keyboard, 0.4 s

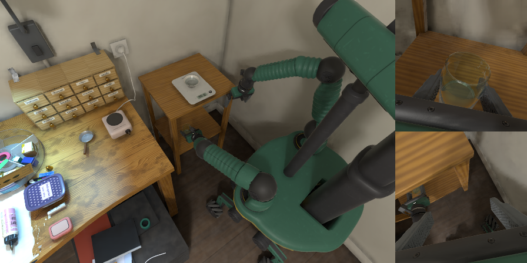R 232 906 843, -9 96 26, 95 0 33, 110. L -57 1268 905, -46 50 74, 85 0 53, 64. Base. Camera 1580, 2 82 58, 100 -2 0

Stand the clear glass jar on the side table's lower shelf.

L> f10 k1 x10
